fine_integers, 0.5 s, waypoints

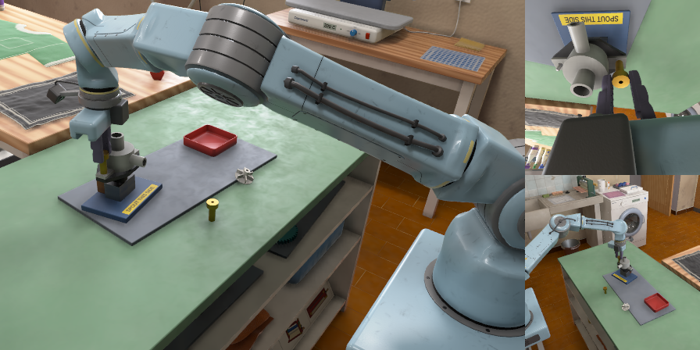R 709 125 136, 0 0 -100, -42 91 0, 21. Base. Camera 72 658 586, 43 -74 -52, -84 -54 9
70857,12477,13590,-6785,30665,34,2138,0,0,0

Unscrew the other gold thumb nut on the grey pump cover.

71438,13361,13701,-21473,22936,36,1171,3,-18,-1
